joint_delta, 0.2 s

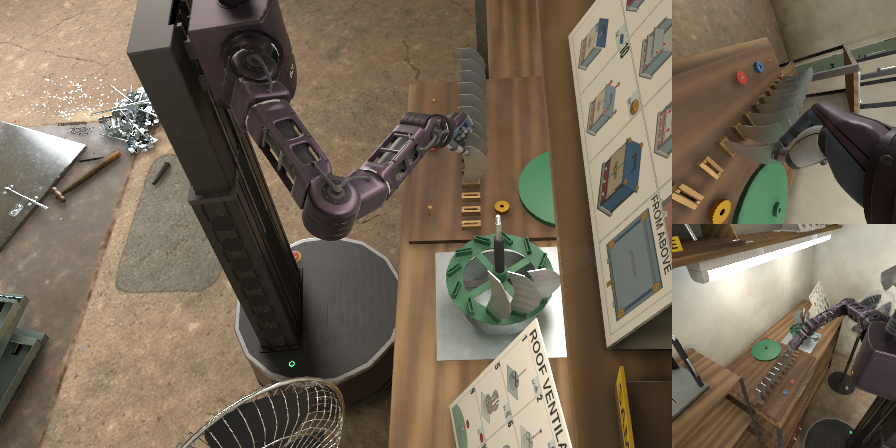R joints 64 66 -85 123 61 -35 -30, 452 -144 132, 49 -5 -87, 12 99 1, 0, tips 13 32 104, 14 42 105, 6 36 56, -8 33 51, -18 34 45. Torso joints 758. Base. Camera 379 -1284 1356, -13 62 -77, 98 -2 -18

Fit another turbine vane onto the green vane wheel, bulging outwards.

R522526518527519473520500t500507498i501493498m500501498r500500499l500500500
